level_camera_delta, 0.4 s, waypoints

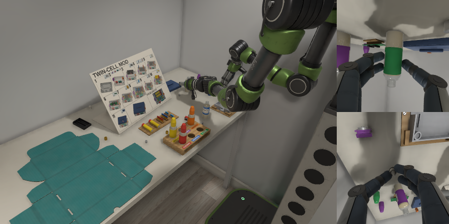R 355 651 1256, -28 96 1, -63 -17 -76, 6, tips 0 -10 145, 12 10 148, -12 16 146. L 137 668 1278, -11 42 90, -99 -2 -11, 30, tips 0 24 145, 12 -23 147, -12 -23 146. Base. Camera 1545, 2 57 82, 100 -3 0

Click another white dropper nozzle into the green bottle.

R467455504485579553494t500506497i500490496m500500500 L500500500500500500482t500493498i500506499m500506500 B500500500
